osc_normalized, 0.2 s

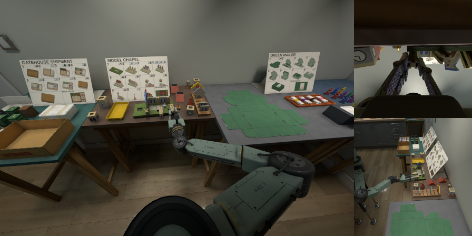R 795 -31 887, 99 10 0, -10 99 0, 21. Base. Head -5 43. Camera 239 -7 1350, 73 -7 -68, -9 -100 0

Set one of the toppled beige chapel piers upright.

[0.014, 0.002, 0.082, -0.011, 0.095, -0.001, 1.00, 0.000, 0.000, 0.000, 0.000, 0.000]
